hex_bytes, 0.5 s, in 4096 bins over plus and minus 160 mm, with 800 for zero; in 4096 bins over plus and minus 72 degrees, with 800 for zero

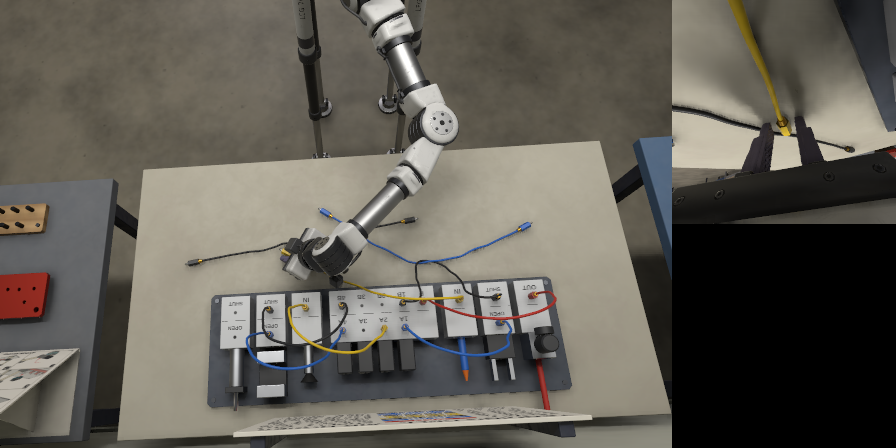R -161 1094 310, -51 82 26, -46 -1 -89, 28. Base. Camera 1110, -4 94 33, 100 4 0

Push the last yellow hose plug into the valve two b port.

800800800800800800FEE800800800
